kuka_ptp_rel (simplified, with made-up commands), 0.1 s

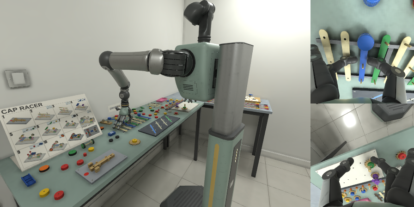R joints 114 90 -121 126 -84 -4 41, 348 -442 113, 1 0 -100, 11 99 0, 41, tips 0 -31 145, 23 102 129, 0 28 146, -23 102 129. L joints 97 27 -128 90 -56 6 -106, 546 195 7, -1 2 -100, 19 -98 -2, 20, tips 0 20 129, 23 -101 131, 0 -18 131, -23 -101 131. Torso joints 743. Base. Camera -343 751 460, 69 -67 -27, -70 -71 -1

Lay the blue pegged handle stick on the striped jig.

R: GRIP(42.1)
L: GRIP(11.0)
L: SET_middle({middle_x 0.0, middle_y 2.1, middle_z 0.1})
